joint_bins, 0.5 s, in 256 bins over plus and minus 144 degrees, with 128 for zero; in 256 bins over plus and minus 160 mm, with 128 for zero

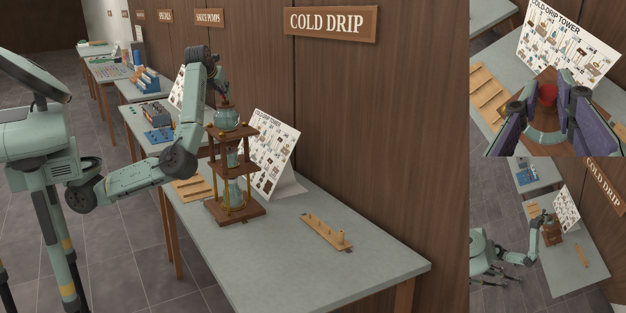R joints 39 105 -39 82 -85 93 8, 781 96 525, 53 54 -66, 70 -71 -1, 21. Torso joints 601. Base. Camera 257 -1289 854, 34 86 -38, 92 -39 -7

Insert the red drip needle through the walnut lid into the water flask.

128 127 128 129 128 128 128 76 128 128 128 128
